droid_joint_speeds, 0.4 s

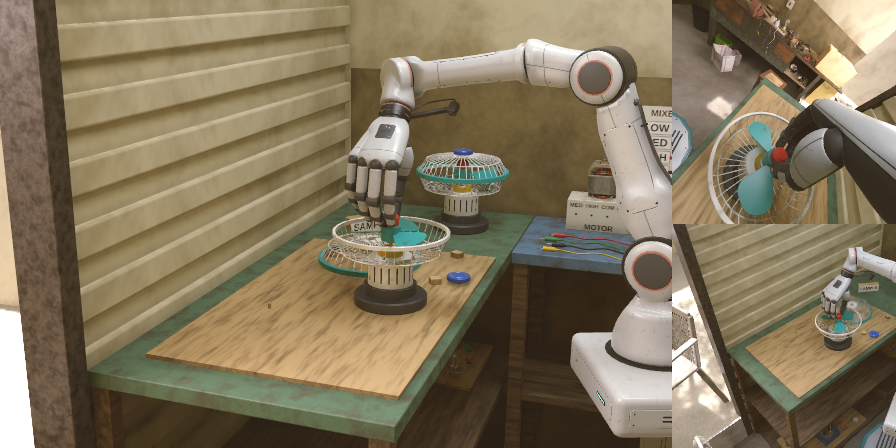R joints 34 15 84 2 108 -139, 544 -173 1045, 0 0 -100, 39 92 0, 22, tips 22 41 176, 30 87 178, 6 81 178, -18 79 173, -39 81 155. Torso joints 412. Camera 665 1515 1490, -1 -96 -26, -100 1 0

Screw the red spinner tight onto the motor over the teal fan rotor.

[0.04, -0.26, 0.34, 0.35, -0.59, 0.71, 0.96, 0.000, 0.000, 0.000, -0.001, -0.007, -0.001, 0.002, -0.007, 0.000, 0.000, 0.000, 0.000, 0.000, -0.003, 0.000, 0.000]
